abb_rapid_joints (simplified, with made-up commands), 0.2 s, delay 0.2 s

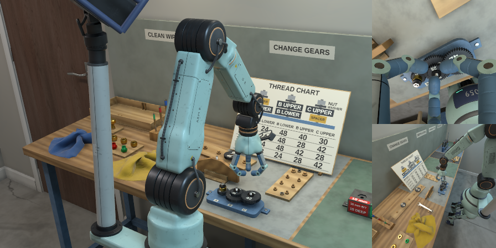R joints -1 10 126 0 37 150, 362 6 95, 0 1 -100, -87 -50 0, 20, tips 0 -18 132, 16 9 133, -15 9 133. Torso joints 287. Base. Camera -774 -639 863, 72 56 -40, 59 -80 -7
MoveAbsJ [-0.7,10.0,125.9,0.4,37.1,150.3], v10, fine, tool0;
g_MoveTo 20.1;
Set_thumb [0.0,-18.2,132.5];
Set_index [15.6,8.9,133.0];
Set_middle [-15.2,9.4,133.1];
Set_torso [286.8];
Set_base [0.0,0.0,0.0];

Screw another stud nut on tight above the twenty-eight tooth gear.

MoveAbsJ [8.7,18.6,117.1,2.1,37.4,153.3], v300, fine, tool0;
g_MoveTo 20.3;
Set_thumb [0.0,-18.2,132.3];
Set_index [16.4,8.6,132.9];
Set_middle [-15.2,9.9,133.1];
